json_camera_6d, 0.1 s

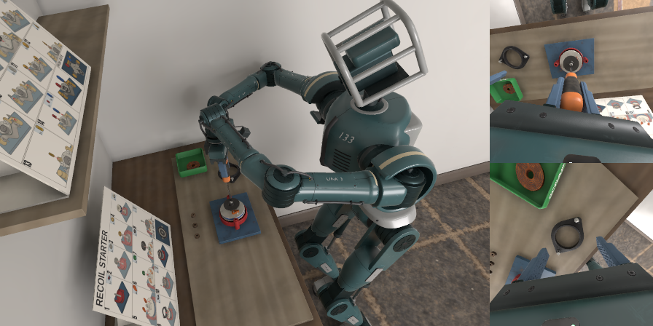R -81 -58 1436, 9 74 67, 51 -61 61, 92. L -64 21 1143, 13 74 66, -10 68 -73, 29. Base. Camera 1030, -10 -74 -67
{"right": {"position": [-0.081, -0.058, 1.436], "rotation": [-0.857, -0.286, 0.428, 0.507, -0.612, 0.607], "gripper": 0.092}, "left": {"position": [-0.064, 0.021, 1.143], "rotation": [0.987, -0.030, -0.159, -0.097, 0.676, -0.731], "gripper": 0.029}, "base": [0.000, 0.000, 0.000]}

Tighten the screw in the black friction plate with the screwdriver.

{"right": {"position": [-0.081, -0.058, 1.436], "rotation": [-0.857, -0.286, 0.428, 0.507, -0.612, 0.607], "gripper": 0.092}, "left": {"position": [-0.064, 0.021, 1.143], "rotation": [0.903, -0.363, 0.228, 0.412, 0.585, -0.698], "gripper": 0.001}, "base": [0.000, 0.000, 0.000]}
